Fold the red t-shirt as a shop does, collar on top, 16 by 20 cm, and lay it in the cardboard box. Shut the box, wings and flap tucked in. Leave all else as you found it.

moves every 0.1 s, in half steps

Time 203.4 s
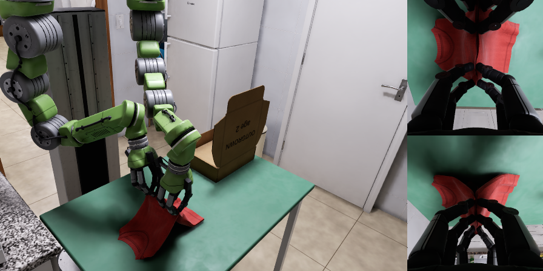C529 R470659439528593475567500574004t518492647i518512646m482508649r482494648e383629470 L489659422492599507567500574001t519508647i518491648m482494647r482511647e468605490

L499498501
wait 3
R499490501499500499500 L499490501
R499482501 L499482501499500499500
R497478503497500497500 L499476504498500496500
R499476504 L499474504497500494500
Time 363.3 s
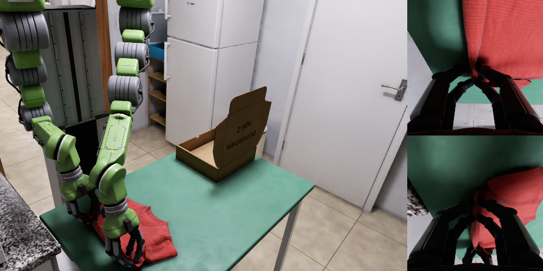C529 R422681429525597492567489574001t518494647i518511647m482509648r482493648e359627495 L462682392523595479567500574001t518505648i518488647m482491649r482506649e444590476

hold
R500498503 L499498504500500500500
hold
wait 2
Ri500476488m500471484 Li500525488m500529484r500471483
Rt500509494i500484491m500480489r500519489 Lt500490494i500518492m500520489r500481489
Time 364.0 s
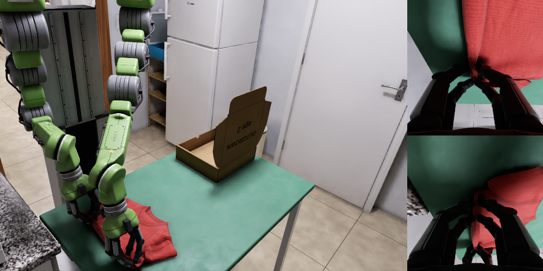C529 R422681429525597491567489574001t518494647i518511647m482509648r482493648e359627495 L462682392523595479567500574001t518505647i518488647m482491649r482506649e444590476

Rt500495498i500499497m500498496r500500496 Lt500505497i500503497m500502495r500500495
Rt500486500i500510500m500511498r500487498 Lt500516499i500492500m500489498r500514498
Rt500485501i500513501m500514499r500485499 Lt500516499i500489500m500486498r500516498
Rt500488501m500515500r500485500 Lt500513501i500488501m500486500r500516500
Rt500495500i500506500m500507500r500493500 Lt500505500i500494500m500493500r500508500
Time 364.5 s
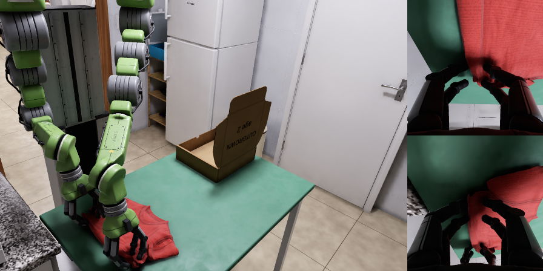C529 R422681429525597491567489574028t518478647i518522646m482522646r482478646e359627495 L462682392523595479567500574028t518522646i518479646m482478646r482522646e444590476

Rt500499500i500501500m500502500r500498500 Li500498500r500502500
Rt500501500m500499500 Li500501500r500499500
Lt500495499i500508498m500508498r500492498
Lt500489497i500516495m500515495r500484495
Lt500486496i500520493m500520493r500480493
Lt500491497i500512496m500512496r500488496
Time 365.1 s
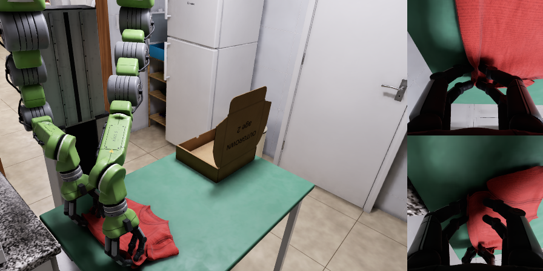C529 R422681429525597491567489574028t518478646i518522646m482522646r482478646e359627495 L462682393523595479567500574006t518513644i518491642m482490642r482509642e444590476

Lt500497500i500503500m500503500r500497500
Lt500500501i500498502m500499502r500501502
Lt500501502i500497503m500497503r500503503
Lt500502501i500497502m500497502r500504502
L502498504t500501501i500497502m500497502r500503502
Lt500501501
Li500498501m500498501r500502501
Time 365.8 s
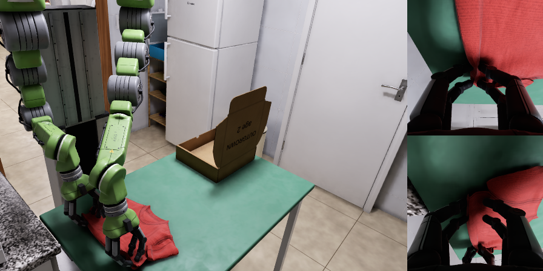C529 R422681429525597491567489574028t518478646i518522646m482522646r482478646e359627495 L462682393523595479567500574009t518513646i518488645m482488645r482512646e444590476

Lm500498501
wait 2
R497498500 L496496502i500499501
R494498497 L493494499497500500500
R494496495 L491492498496502502500
R493494493 L493492499496502502500r500501501
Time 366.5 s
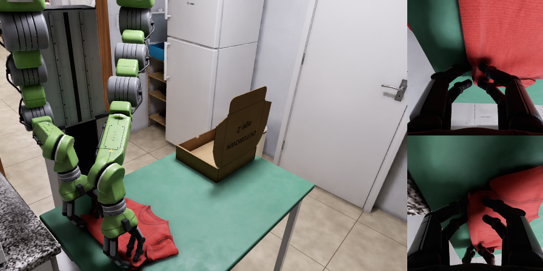C529 R421680428525597492567489574028t518478646i518522646m482522646r482478646e359627495 L461681391522595477568502573010t518513646i518487646m482487646r482513646e443591477

R491492495 L491488498494500500500
R493490496 L490488499493500502500
R494488497 L492488500493502502500
R494486497 L494484500494502500500
R497480497 L493478502497500503500t500506501i500494500m500494501r500506500
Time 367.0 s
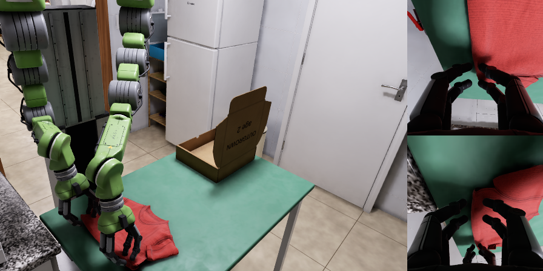C529 R419678426525597492567489573028t518478646i518522646m482522646r482478646e361627495 L459678390521594472569506573010t518513646i518487646m482487646r482514647e442596481

R498474496 L493474502500500503500t500509501i500491500m500491501r500508500
R500468497 L494470503501500501500
R501464496 L494466503503500503500
R503464497500498500500 L493466505503498503500
R504468498500494500500 L495468509504494504500
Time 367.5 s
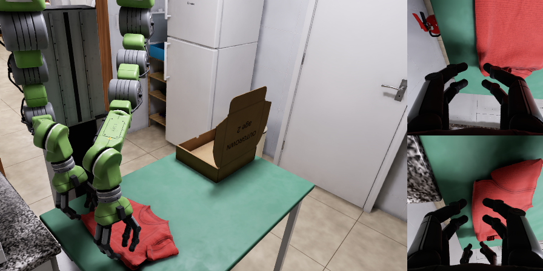C529 R419670425525596492567489574028t518478646i518522646m482522646r482478646e362627493 L457670390519595474568507573028t518522647i518478647m482478647r482522647e442595483

R503472500499484501500 L499472516505484507500
R504476498496476502500 L507474522506474508500
R504478498496470502500 L513476533507470510500
R504478498494470500500 L519476542507470510500
R504478498494470500500 L523476549507470510500
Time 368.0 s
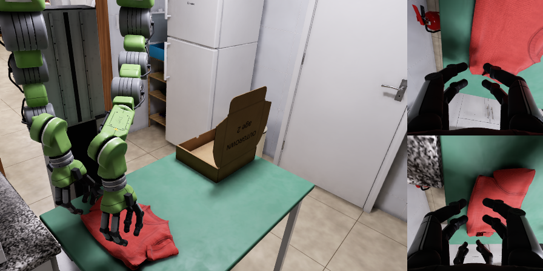C529 R420663423526596494547493588028t518478646i518522646m482522646r482478646e365626490 L460663398516597484548507588028t518522647i518478647m482478647r482522647e444594485

R504478501496470502500 L526476554507470510500
R506480500496470502500 L528478558507470510500
R504482498494470500500 L529480560507470510500
R506486497494470500500 L528484558509468511500
R506490500496470502500 L522488556510468510500
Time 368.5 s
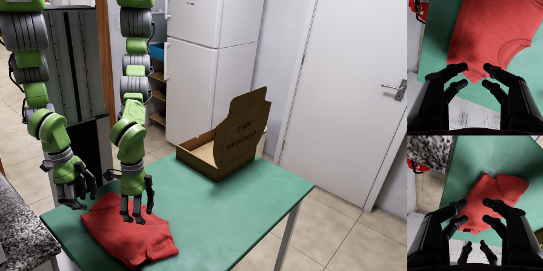C529 R422659423526596497521497598028t518478646i518522646m482522646r482478646e367625486 L467658413510599494521504598028t518522647i518478647m482478647r482522647e448596493

R507492498496470502500 L516492550510470510500
R504494498494470500500 L510494545507470510500
R504496498496468502500 L503496541503468508500
R506498500497466503500 L497498538500466508500
R508498500497468503500 L494500538498468509500
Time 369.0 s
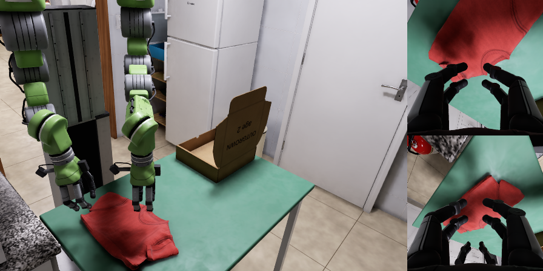C529 R423658422525597502491500600028t518478646i518522646m482522646r482478646e369624483 L468657424502600499491501600028t518522647i518478647m482478647r482522647e450596499

R508498500497468503500 L493500537498468509500
R508498500497468503500 L490500537498468509500
R508498500499470504500 L490498537496468507500
R510498501500470503500 L487498537496470507500
R510498501499470501500 L486498536498472509500
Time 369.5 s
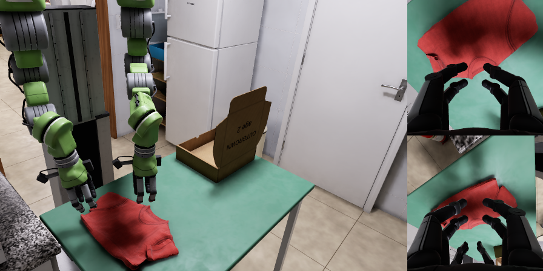C529 R426658421521598508463500593028t518478646i518522646m482522646r482478646e372621478 L465657433496600495463503593028t518522647i518478647m482478647r482522647e449598510

R510498501499472501500 L483500536498472509500
R507498501497474503500 L483500533499474507500
R507498501497474503500 L483500533499474507500
R509500502499476501500 L481498532497476506500
R510498501499478501500 L481500529497476506500
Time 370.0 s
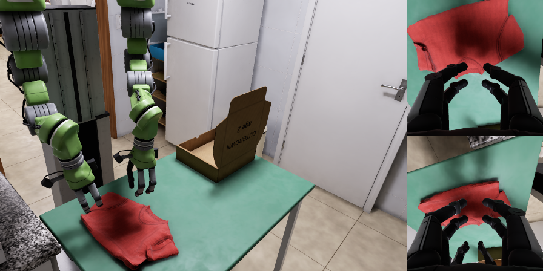C529 R428658421517598511444501583028t518478646i518522646m482522646r482478646e375619474 L461658441492599492444502583028t518522647i518478647m482478647r482522647e447599521

R507498501499478501500 L481500526497478506500
R507498501499478501500 L480500525499480504500
R507498501499480501500 L481498523499482504500
R507498501499484501500 L481498521499482504500e494510524
R506498503499486501500 L484498518499484504500e494512521
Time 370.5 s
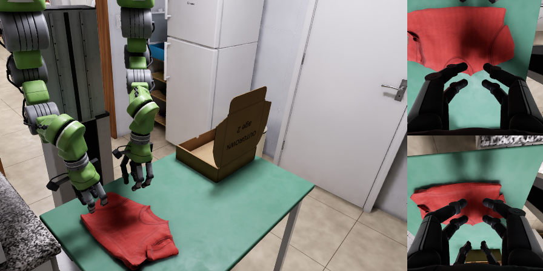C529 R430658421513598513428500570028t518478646i518522646m482522646r482478646e377617472 L455657447489599488428501569028t518522647i518478647m482478647r482522647e444600529

R503498503499490501500 L489500512e498508511
Le500502503
R499500501500500500500
hold
hold
hold
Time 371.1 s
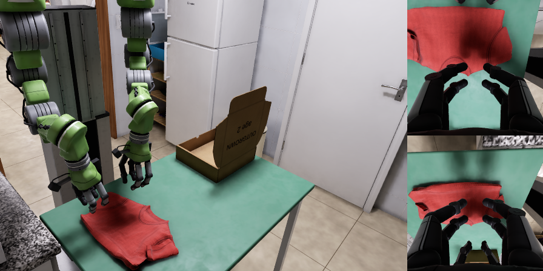C529 R430658421512598513426500568028t518478646i518522646m482522646r482478646e377617471 L455658448489599488427500568028t518522647i518478647m482478647r482522647e444601530

L500500503
hold
L499500501
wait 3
R500508506499500501500t500494500i500506500m500506500r500494500 L494510500t500505500i500495500m500495500r500505500
R502520510t500490500i500511500m500510500r500490500 L491520498t500510500i500489500m500490500r500511500
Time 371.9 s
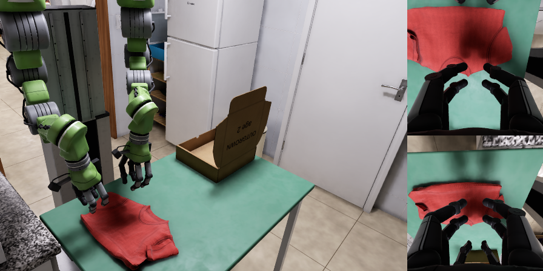C529 R430659421511599513426500568029t518477647i518523646m482523646r482477646e377617472 L454659447489599488427500568030t518523647i518477647m482477647r482522647e444602530

R502530513497500503500 L490528496501500499500i500490500
R502534513496500502500 L488534495503500497500
R500538511496500502500t500498500 L487540496503500497500
R500540508497500503500 L489540498503500497500
R500540506497500503500 L492542500
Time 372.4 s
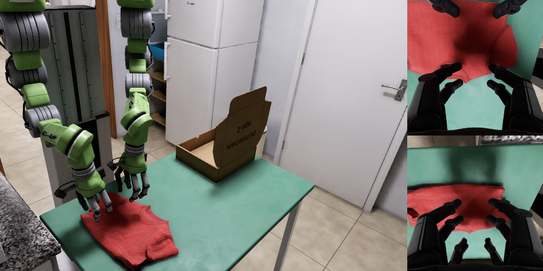C529 R431668423509599510426500568048t518468647i518533646m482532646r482468646e375621474 L451668446491599490427500568048t518532647i518468647m482468647r482533647e443605528

R499542504 L496542502
R499540504 L497540503
R497536503 L499536501
R497532503 L499532501
R499526501 L497526503
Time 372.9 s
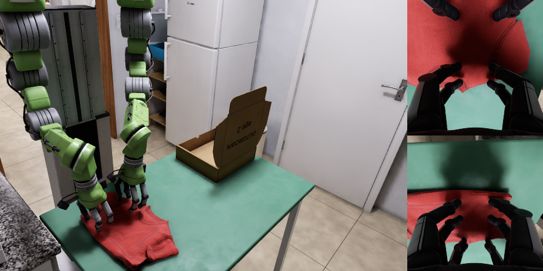C529 R431678424508599510426499568049t518468647i518533646m482532646r482468646e374624475 L451678446491599491427500568049t518532647i518468647m482468647r482533647e443608527

R499514501 L499514501
L500504503
hold
hold
L499498501
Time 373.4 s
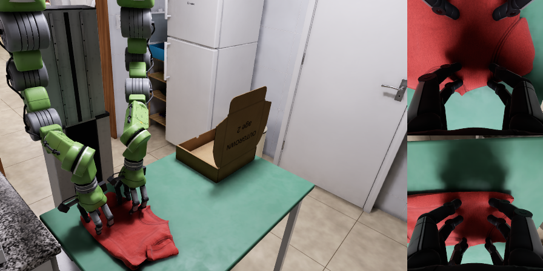C529 R430681424508599509426500568049t518468647i518533646m482532646r482468646e374625475 L451681446491599490427500568049t518532647i518468647m482468647r482533647e443609527

R499500501 L499500501
R499502501 L499502501
R499504501 L499504501
hold
R500500503 L500502503
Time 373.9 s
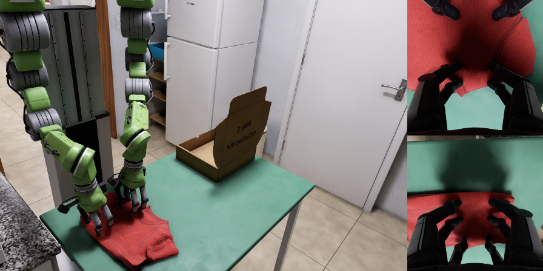C529 R430681424508599509426500568049t518468647i518533646m482532646r482468646e374625475 L451681446491599490427500568049t518532647i518468647m482468647r482533647e443609527

R500502503 L500502503
L500504503
R500504503
R499504501
R499504501 L499500501
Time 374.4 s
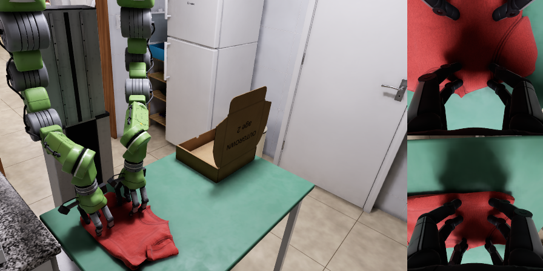C529 R430683424508599509426500567048t518468646i518533646m482532646r482468646e374625475 L451682446491599490427500568049t518532647i518468647m482468647r482533647e443609527

R499502501 L499502501
R500504503 L499504501
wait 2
Lm500499500
Rt501499500
Rt500502500i500498500m500498500r500502500 Lt500497500i500503500m500503500r500497500
R499502501t500505500i500496500m500495500r500504500 Lt500494500i500505500m500505500r500495500
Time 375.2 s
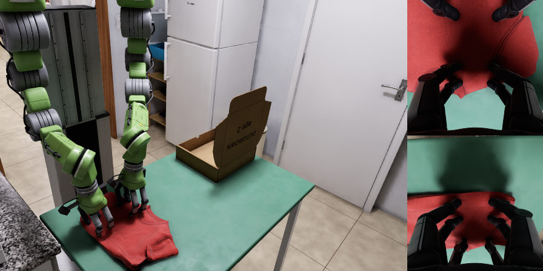C529 R430683424508599509426500568048t519468646i518532646m482532646r482468646e374625475 L451683446491599490427500568048t518532647i518468647m482468647r482532647e443609527

L500502503m500505500
R499504501t500505500i500496500m500496500r500504500 Lt500494500i500505500m500505500r500495500
Rt500505500i500496500m500496500r500504500 L499504501t500494500i500505500m500505500r500495500
Ri500496500m500496500r500504500 L499504501t500494500i500505500m500505500r500495500
R499506501t500504500i500496500m500496500r500504500 Lt500494500i500505500m500505500r500495500
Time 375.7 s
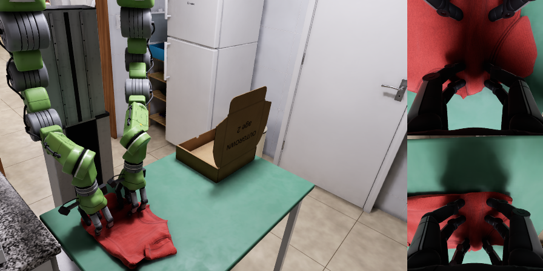C529 R430683424508599509426500568038t518474646i518529646m482526646r482473646e374626475 L451683446491599490427500568032t518523647i518474647m482474647r482526647e443609527

Rt500504500i500496500m500496500r500504500 Lt500494500i500505500m500505500r500495500
Rt500504500i500496500m500496500r500504500 L500504503t500494500i500505500m500505500r500495500
Rt500504500m500496500r500504500 Lt500494500i500505500m500505500r500495500
Rt500504500i500496500m500496500r500504500 L500506503t500494500i500505500m500505500r500496500
Rt500504500m500496500r500504500 Lt500494500i500505500m500505500r500496500
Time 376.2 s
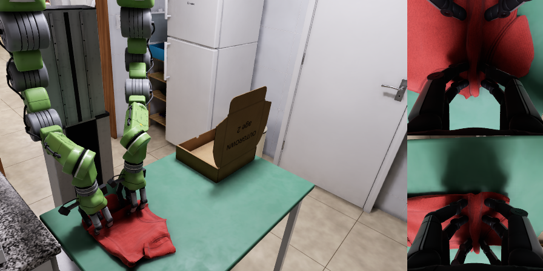C529 R431683424508599509426500568028t518480646i518524646m482520646r482479646e374626475 L451683446491599490427500568015t518513647i518482647m482481646r482519646e443609527

Rt500504500m500496500r500504500 Lt500494499i500505500m500504500r500496500
Rt500504501i500497501m500496501r500504501 Lt500494500i500505500m500504501r500496501
Ri500497501m500496501r500504501 Lt500494500i500506500m500504501r500496501
Rt500504500i500497501m500495500r500505500 Lt500494500i500506500m500504501r500496501
Rt500505500i500496500m500494499r500506499 Lt500493499i500507499m500506500r500495500
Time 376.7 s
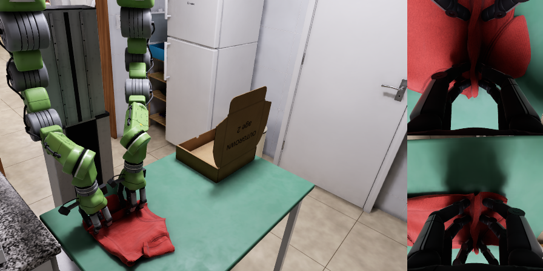C529 R431683424508599509426500568020t518485647i518521647m482515647r482485647e374626475 L451683446491599490427500568005t518507648i518486648m482486647r482514647e443609527

Rt500505500i500495500m500493499r500506499 Lt500497499i500509499m500506500r500494500
Rt500505500i500495500r500506500 L499506504i500505498m500507499r500494500
Rt500505500i500495500m500494500r500505500 Lm500502499r500494500
R497506503t500501500i500495500m500494500r500506500 Lr500493499
Ri500495500m500493499r500507499 Lt500496498i500505498m500502499r500498499
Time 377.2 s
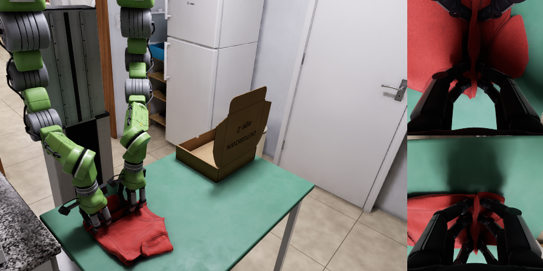C529 R431683424508599509426500567010t518490647i518516647m482511648r482489648e374626475 L451683446491599490427500568005t518507648i518486648m482488647r482509647e443609527

Ri500495500m500492499r500508499 L500504503t500490496i500514495m500512496r500490496
Ri500495500m500496498r500509498 Lt500484492i500523490m500520491r500483491
Ri500495500r500504498 L499506501t500480489i500529485m500526487r500477487
Ri500494500
Ri500494500m500495498 Lt500481490i500528486
R499506501t500506498i500491497m500487495r500514495
R499506501500500500500t500512495i500484492m500479490r500522490 L500506503
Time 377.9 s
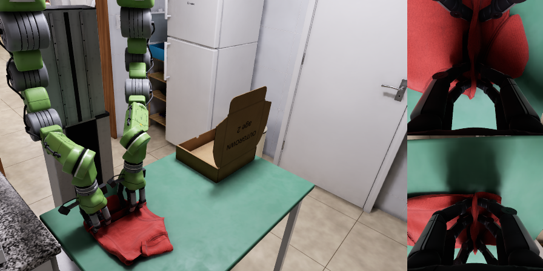C529 R430683424508599509426500568006t518489647i518511647m482510648r482490648e374626475 L451683446491599490427500568003t519505647i518487648m482490646r482508646e443609527

Rt500517492i500477487m500472485r500529485
R499504501
R499504501
R499506501
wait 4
R499496501 L500498503501498499500
R499486501500500500500 L500488503
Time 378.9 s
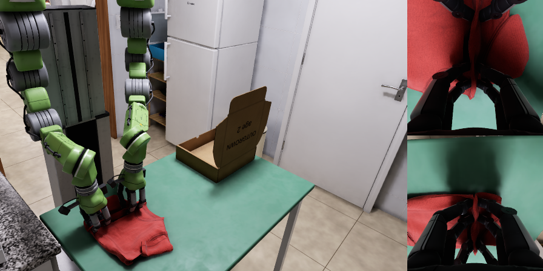C529 R430683424508599509426500568002t518491646i518510646m482510648r482492648e374626475 L451683446492599490426500568003t519505647i518487648m482490646r482508646e443609527

R500478500499500499500 L500478503500500497500
R501470501497500497500 L501470501
R500464503 L500464503497500497500
R501460501497500497500 L500462503497500497500
R500462503497500494500 L501460501497500494500
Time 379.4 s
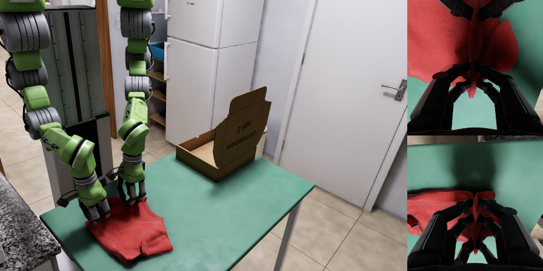C529 R431675424510599507426503568002t518491646i518510646m482510648r482492648e374624476 L451675446494599489426503568003t519505647i518487648m482490646r482508646e443607529

R501460501495500493500 L501460501495500493500
R503460500494500495500 L501460501494500495500
R504460501494500495500 L503460503494500495500
R503460503494500495500 L504460501494500492500
R503462503494500495500 L503464503495500493500
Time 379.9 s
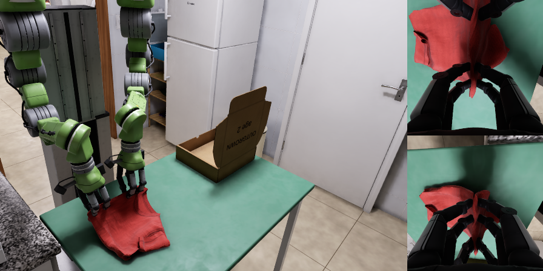C529 R432666423515599502427510567002t518491646i518510646m482510648r482492648e372622478 L452666445499599485427510567003t519505647i518487648m482490646r482508646e442605532

R504464504495500493500 L504466504494500495500
R504468504495500493500 L506468503494500495500
R503472503496500496500 L504474504497500494500
R504476501497500497500 L503476503498500496500
R503486503
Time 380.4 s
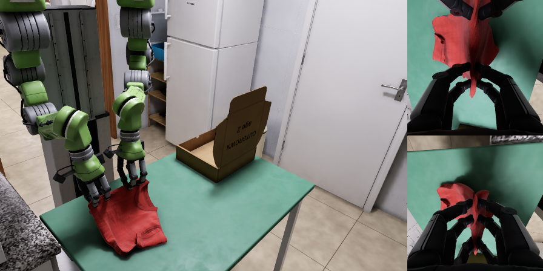C529 R433657423520598498428516567002t518491646i518509646m482510648r482491648e372621478 L453657446504598480427517567002t519505647i518487648m482490646r482507646e441603534

Ri500479489 L499494501
L499498501
hold
hold
R499500501499500499500
